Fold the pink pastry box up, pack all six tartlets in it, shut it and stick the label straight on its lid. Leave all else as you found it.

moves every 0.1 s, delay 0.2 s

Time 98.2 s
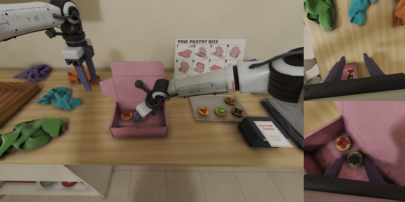C543 R486624354466588532569500572066e570531302 L433584366496600500501500600064e411516294

R506474493e510478496
R503460493
R500454493500499499500
R504463494500496497500
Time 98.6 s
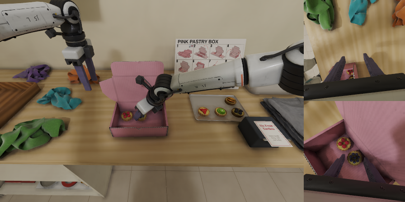C543 R487614352466588533569500572066e573524300 L433583366496600500501500600064e411516294

R512479495499493494500
R528490494499486489500
R543495491500479484500
R552497488500475481500
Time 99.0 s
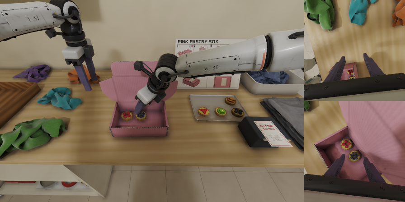C543 R491603349469590530563496578066e576518299 L433583366496600500501500600064e411516294

R557497488500473479500
R559498488500471478500e520488489
R560499490500472478500e517488489
R557500496500476480500e516492490
